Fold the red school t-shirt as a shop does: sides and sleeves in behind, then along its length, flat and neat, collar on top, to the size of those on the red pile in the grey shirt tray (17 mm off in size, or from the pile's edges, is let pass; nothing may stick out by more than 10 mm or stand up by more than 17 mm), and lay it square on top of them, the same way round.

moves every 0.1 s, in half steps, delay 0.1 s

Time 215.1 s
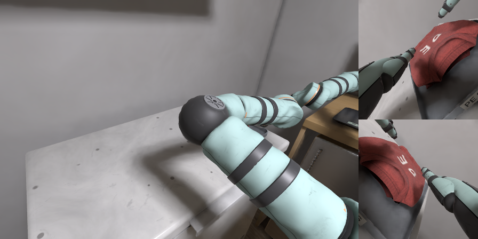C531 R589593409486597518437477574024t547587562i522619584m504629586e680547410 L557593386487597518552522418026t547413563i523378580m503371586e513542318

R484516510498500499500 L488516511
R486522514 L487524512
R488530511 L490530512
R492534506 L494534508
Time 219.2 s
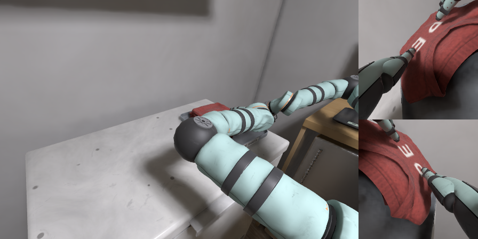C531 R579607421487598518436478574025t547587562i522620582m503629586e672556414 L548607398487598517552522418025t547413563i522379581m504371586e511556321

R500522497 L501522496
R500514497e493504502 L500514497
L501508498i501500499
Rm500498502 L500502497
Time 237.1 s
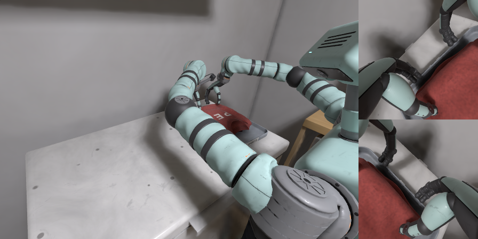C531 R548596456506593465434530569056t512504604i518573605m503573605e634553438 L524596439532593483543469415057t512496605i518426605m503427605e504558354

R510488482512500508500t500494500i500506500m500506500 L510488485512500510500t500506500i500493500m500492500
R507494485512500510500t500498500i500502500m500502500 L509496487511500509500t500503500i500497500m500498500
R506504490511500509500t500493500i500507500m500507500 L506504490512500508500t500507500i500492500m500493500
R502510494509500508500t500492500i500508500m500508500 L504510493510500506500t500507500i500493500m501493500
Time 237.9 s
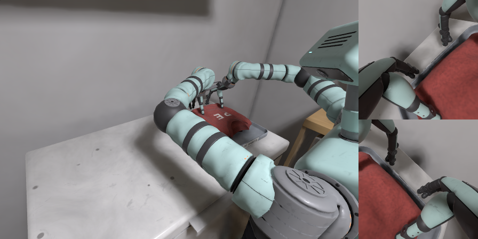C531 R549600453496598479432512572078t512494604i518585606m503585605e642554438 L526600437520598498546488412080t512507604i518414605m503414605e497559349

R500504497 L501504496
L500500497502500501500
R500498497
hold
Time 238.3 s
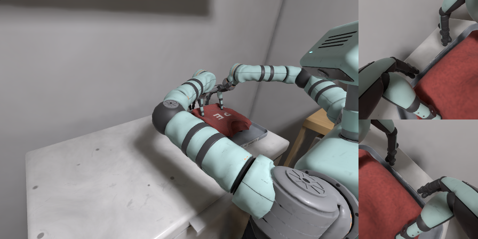C531 R549601453495598480432511572081t512492604i518586605m503586605e642554438 L526601437520598500546490412081t513507604i518414605m504414605e497559348

hold
Rt501500500
Rt501501500i500501500 Lt500499500i500499500
R500498497502500501500t500503501i499500500m500499500 Li500501500m500501500
R500500500t500501500i499500500 L498498499498500499500i500499500
R499500502502500501500t500502500i500498500m501500500 L497498500t500498501i500501500m500501500
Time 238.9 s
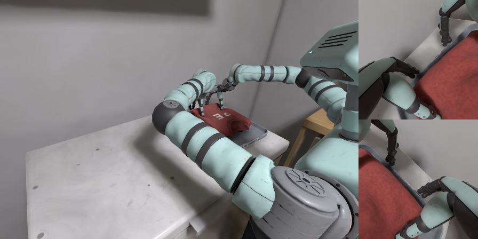C531 R549601453494598481432510572080t513494604i517586605m503586605e643555438 L526601437520598499546490412079t513507604i518416606m504415605e497559348

R499498502t500508501i500496501m500498500 L496498502t500492502i500501500m500502500
R499496502t500503500i501499500m500497500 Lt500496500i500499499m500503500
R497496500498500499500i500499500m500499500 L497498500498500499500t500497500i500499499m500504500
R497498500t500508501i500495501m500497500 L496498502t500498499m500504500
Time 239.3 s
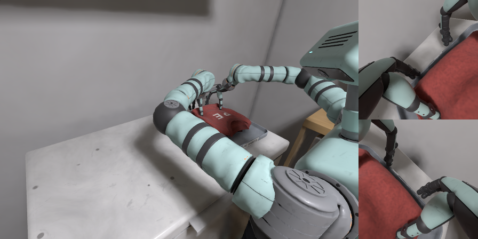C531 R549601454494598481432510572074t513497605i518583606m504584605e643555438 L525601438520598499546489412072t513502605i518420607m504417605e497560349

R497498503t500502500i500499500m500497500 L496496502498500499500t500497500i500498499m500504500
R497496503498500499500t500504500i500497500m500495500 L497496500t500496500i500503498m500504500
R499496502i500499499m500495500 L497498500t500494501i500497499m500502500
Ri500498499 L497498500498500499500t500498500i500494498m500502500
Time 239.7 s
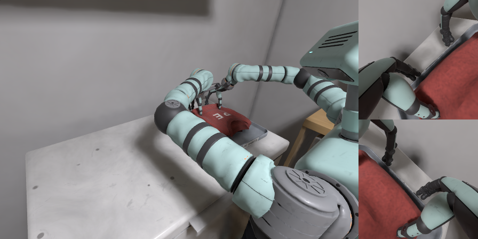C531 R548601455495598480432512572067t513500605i517580606m504580605e641555438 L524601439521598497546488412066t513500605i517422607m504422605e498560349

R498498499i500497500 Li500499499m500501500
Rt500506500m500498500
Rt499500500i500499500m500499500
Rt499500500m499500500 Lt500497500i501500500m500501500
Rm500501500 Lt500488501i500505501m500504500
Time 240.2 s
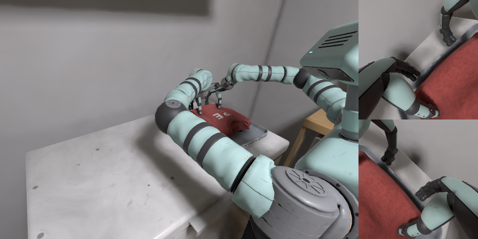C531 R548601456495598480432512572062t513502605i517577606m504576605e641555438 L524601439522598496546486412065t513499605i518421606m504423605e498560350

Lt499499500i500502500m499500500
Lt499502500m500499500
Lt499505499
Lt500504499
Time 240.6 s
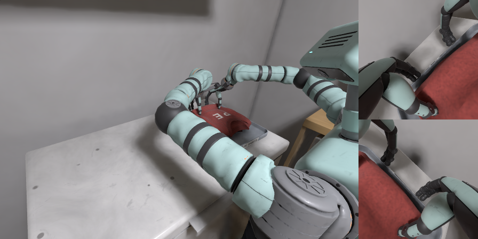C531 R548601456495598480432512572064t513501605i517577605m504577605e641555438 L524601439522598496546487412062t513498605i518423606m503423605e498560350

R501496496t500503500i500496500m500496500 L501496496503500500500t500498500i500502500m500503500
R502494494503500500500i500498500m500499500 L503494497506500502500i500501500m500501500
R502492494t500500499i500499500 L503494497507500504500t500498500i500499500
R502492494506500502500t500504500i500496500m500495500 L501494496509500505500t500495500i500504500m500505500
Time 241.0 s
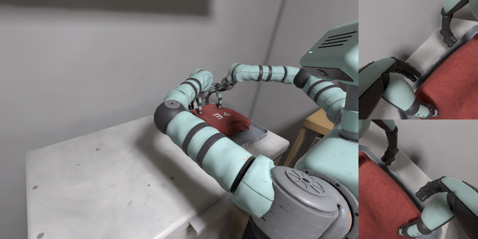C531 R548601455495598481432511572060t513503604i517575605m504576605e641555438 L524601439520598500546490412060t513497605i518424606m504425605e497560349

R502492494509498505500t500505500i500495500m500495500 L501494493508500506500i500505500
R503494497508500506500m500495500 L501494493506500505500t500495500i500509500m500505500
R503496497505500504500t500505500i500495500m500495500 L501496496505500504500t500495500i500505500m500505500
R501496496503500503500t500505500i500495500m500495500 L501498496503500503500t500495500i500504500m500505500
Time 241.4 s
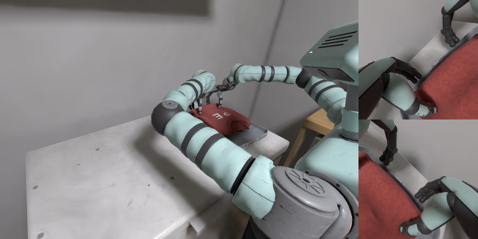C531 R549600455492599486431505572050t513507604i517570605m504570605e643555438 L524600439516599504546496411050t513493604i518431606m504430605e496560348

R501496496503500503500t500508500i500495500m500495500 L498498496503500503500t500492500i500505500m500505500
Rt500505500i500495500m500495500 Lt500495500m500505500
R501498498t500507500i500495500m500495500 Lt500493500i500505500m500505500
R500498500t500504500i500495500m500495500 L498496499t500496500i500506500m500505500
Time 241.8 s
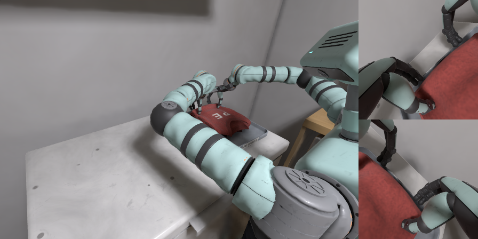C531 R549600455491599487431503572039t513512604i517565605m504564605e644555438 L524600438515599506546498411040t513488605i518436606m504436605e496560347

R499498502498500499500t500507500i500495500m500495500 L497498500t500493500i500506500m500505500
R497496503497500497500t500504500i500495500m500495500 L497498500497500497500t499496500i500506500m500505500
R497496503495500496500t500507500i500495500m500495500 L496498502495500496500t499492500i500506500m500505500
R496498502495500496500t500504500i500495500m500495500 L496496502494500495500t499495500m500505500
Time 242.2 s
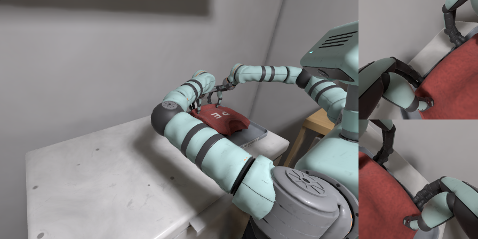C531 R548600456492599485431505572028t513518605i517558605m504558605e643555438 L523600439517599504546496411029t513484605i518443606m504442605e496560347

R496498502494500495500t500505500i500495500m500495500 L496496502492500494500t500494500i500505500m500505500
R497496503491500492500t500505500i500495500m500495500 L496496502491500492500t500494500m500504500
R497496503487500491500t500505500i500494500m500495500 L496496502489500491500t500494500i500505500m500505500
R497496503485500490500t499505500m500496500 L496496502485500490500t500494500
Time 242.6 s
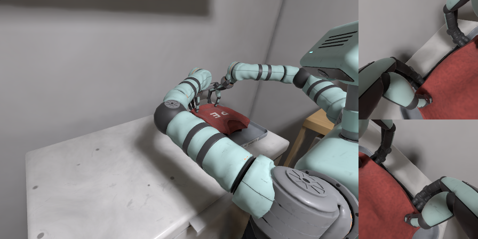C531 R548600456497598479432513572017t513523605i517553606m504552605e640555438 L523600440522598498546487412018t513478605i518448606m504447605e498560349

R497494503486500488500t499506500i500494500m500495500 L496496502485500490500t500493500i500507500m500505500
R497494500488500490500t500506500i500494500m500495500 L496494502489500491500t500493500i500507500m500506500
R497494500491500492500t500506500i500494500m500495500 L497494500491500492500t500493499i500508499
R498494499492500494500t500507500i500493499m500494500 L498494499492500494500t500492499i500508498m500506500
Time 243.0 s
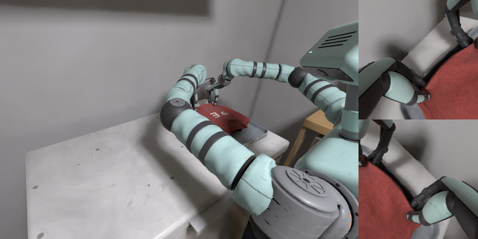C531 R547599457505595468433527569005t513529605i517546606m504546606e634554438 L522599440530594487544474414004t513471605i518455606m504454606e502560353

R501494498494500495500t500507499i500493498m500494499 L500496497494500495500t499492499i500507498m500506499
Rt500508499i500494498m500494499 Lt499494499m500506499
R500496497t500507498i500497499m500498499 Li499504499m500502499
Rt501512496i499494498m500497498 Lt500488496i499508497m500504498
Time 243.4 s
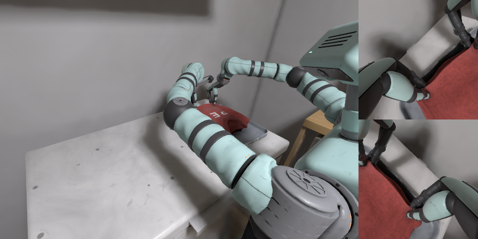C531 R547599457507593465434531569000t513530606i518543606m504543606e632554438 L522599440532593484543470415001t513471606i518457606m503457606e503560354

R500496497500500500500t501518494i499490496m500494497 L501496496500500500500t501482494i498511496m500506497
R500492497497500497500t501519493i499488495m500493497 L500492497497500497500t501480493i498512495
R501488498494500495500 L500488497493500496500m501507497
R501486498493500496500 L500486497493500496500
R500486497493500496500t501520493 L500484497494500495500
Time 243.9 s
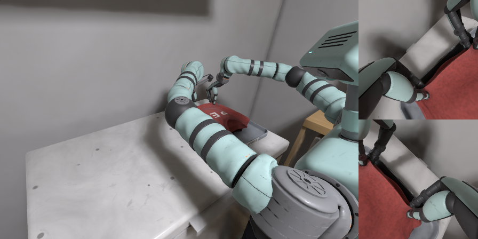C531 R547598457509592463435534568000t513531606i519542606m503543606e631554437 L522598440534592481543467416000t511470606i514457605m503458606e505559355

R500486497495500496500 L501484496495500496500
R500486497498500496500 L501488496497500497500
Rm501493496 L501492496
hold
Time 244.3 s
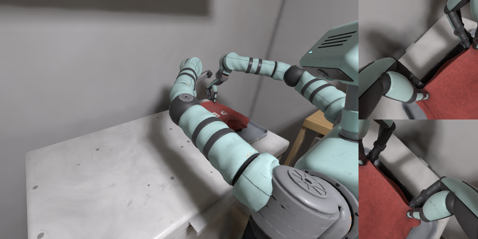C531 R547596457512590459436538566000t513531606i520542606m503543606e629553437 L522596440536590478542463417000t511470606i514457605m504458606e507558357

Ri497488495
hold
Ri496489495
Ri495492496
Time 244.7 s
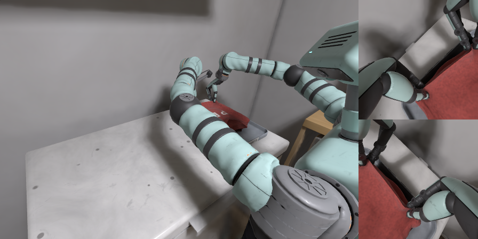C531 R547595457512590459436538566000t513531606i522540605m503542606e629552437 L522596440537590478542463417000t511470606i514457605m504458606e508558357

R500498500497500500500 L498496499498500499500
R497498503496500499500i496491496 L496498502496500499500
R496500505 L496500502496500499500
R496502505 L496500502
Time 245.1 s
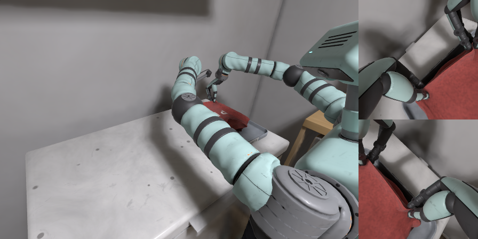C531 R547596458512589457436540565000t511532605i519541605m503542606e627553437 L521596441537590476542461418000t511470606i514457605m504458606e510558358

R496502502i498489495 L496502502
R496504502 L494504500
R497506503 L497506500
R499506502 L497506500
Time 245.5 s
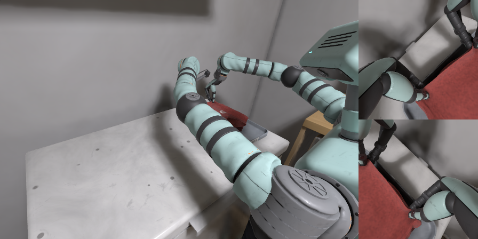C531 R546597459512590457436540566000t509532605i514542605m503542606e626554436 L521597442538589475542460418000t511470606i514457605m504458606e512558359

R497502500t504515495i503491497m501496498 L498502499502500501500t502484494i503510496m500503497
R497498500502502501500t504510497i503496499m501498499 L497498497503500503500t502489497i503505498m500501498
R500496500503502503500t503499499i502505500m501506500 L497496497505500504500t501500499i502492501m500494499
R500496500506500502500t502500499i501508501m500504500 L498496499t500499499i500495500m500497499
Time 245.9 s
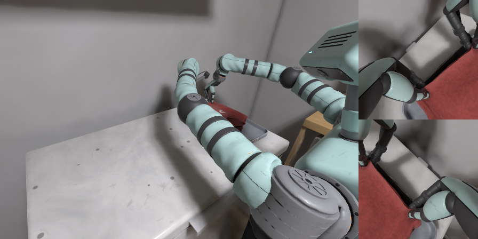C531 R545598460512590457436540566000t511531605i517542605m503542606e625555436 L520598443537590476542461418000t513469605i518457606m504457606e513559360

R497496500506500502500t502499499i500508500m500506500 L500496500504500501500t500502499i500494499m499493499
R497496500503500503500t501500499i501508499m500501500 L500496500506500502500t499501499i500498499m500498500
R497492500503500503500t500496500i500508500m500505500 L498494499505500504500t500505500i500495500m500494501
R497490500505500504500t500499500i500502499m500501499 L498490499503500503500t500502500i500498500m500498500
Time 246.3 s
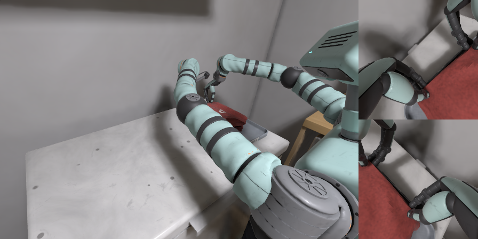C531 R544598461510591460436536567005t513531604i518548606m503548606e626555437 L519598444535591479543465417007t513470604i518451605m503451605e512559359

R497486500t500494500i500504500m500506500 L500484500504500501500t500507500i500494500m500493500
R497482500503500503500t500498500i500500499m500502500 L500480500504500501500t500502500i500498500m500498500
R496476499t500493500i500506500m500507500 L500476497503500503500t500506500i500494500m500494500
R498472499t500498500i500501500m500502500 L500474497t500502500i500499500m500499500
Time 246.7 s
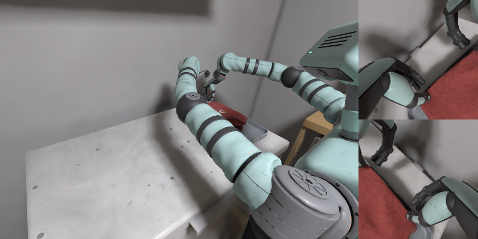C531 R544596462508592462435533568013t513527604i518553605m503552605e626554437 L519595446534592482543468416016t513475604i518446605m504446605e512558359

R501472496t500493500i500506500m500506500 L500474494t500507500i500494500m500494500
R502474494t500490500i500510500m500510500 L505474491t500511500i500490500m500490500
R503468490t500485500i500515500m500515500 L509470487498500499500t500516500i500484500m500484500
R507460485t500482500i500517500m500518500 L510462482t500518500i500482500m500482500
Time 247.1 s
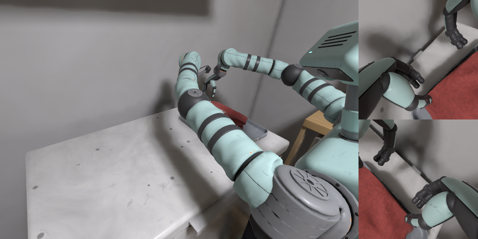C531 R543591462507592463435533568026t513520604i518559605m503559605e625552436 L519590446533593482543468416028t513481604i518440605m504440605e513555359

R510458482498500499500t500485500i500514500m500515500 L513460479
R513460479t500490500i500509500m500509500 L515460476498500499500t500508500
R512464476498500499500 L516464475
R515468476 L516468475498500499500
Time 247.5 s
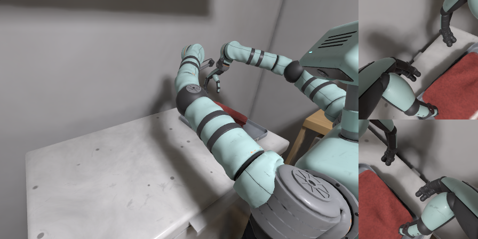C531 R545583459508592462435533568062t512503605i518577605m503577605e627547435 L522583442533592481543467416063t512498605i518423605m503423605e511551358

R518470473498500499500e511480496 L519472472498500499500e489482488
R520472470 L519472469
R518476473498500499500 L517476470498500499500
R515486479 L514484478
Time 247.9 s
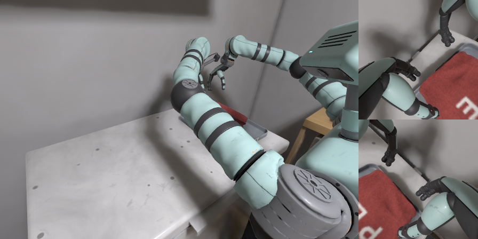C531 R549577453508592462435534568065t512501605i518578605m503578605e632543435 L526577437534592480543466416065t512499605i518422605m503422605e507547354

R509492487498498499500 L508492488
L502496494498500499500
hold
R500496497
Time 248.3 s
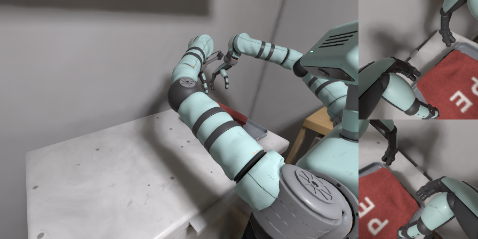C531 R551575451509592461435535567065t512500605i518578605m503578605e634542435 L528575434535592480543465417065t512499605i518422605m503422605e506546353

hold
hold
hold
R498496496
hold
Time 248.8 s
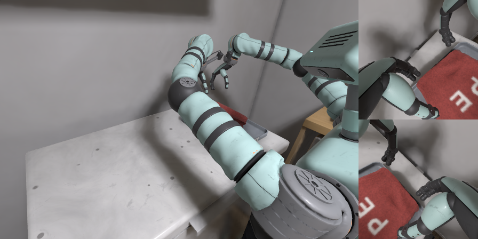C531 R551575451510591461435536567065t512500605i518578605m503578605e634542435 L528575434535592479543465417065t512499605i518422605m503422605e506546353

hold
hold
R505502494503500503500t500498500i500502500m500502500 L505500491503500503500t500502500i500497500m500497500
R510506488506502505500 L507506485507500504500
R514510480509502508500i500502500m500502500 L508510478512500508500i500498500m500498500
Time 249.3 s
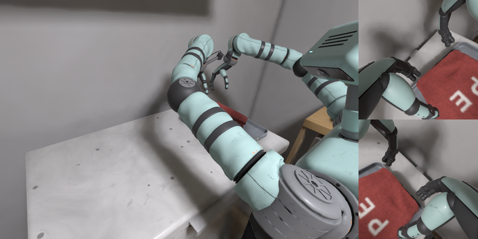C531 R551575450509592462435535567066t512500605i518578605m503578605e634542435 L528575434534592480543466416066t512500605i518422605m503422605e505546352

R515514476513500509500 L513514472513500509500
R516516475515500510500 L515516470515500510500
R518516476515500510500 L515518470515500510500
R519516477515500510500 L515518473512500510500
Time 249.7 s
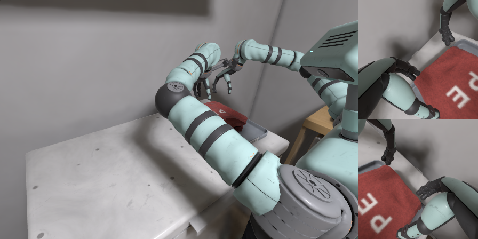C531 R554579446502596470433523571069t512498604i518580606m503580605e643543435 L530579429528596490545478414069t512501605i518420605m503420605e498547346

R519518477512500510500 L515518473512502510500
R517518477512500510500 L515516473513502509500
R517518477513500509500 L513516472513500509500
R518516476515500510500 L513518472515500510500
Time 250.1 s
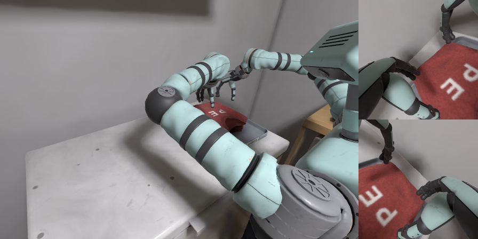C531 R558584442494598481432510573069t512498604i518580606m503580605e651545435 L533584424520598500546491412069t512501605i518420605m503420605e493548341

R517516477515500510500 L515518473515500510500
R514514480510500506500 L514512478509500508500
R510512485506500505500 L509510484506500505500
R506520490505500504500 L503520490505500504500
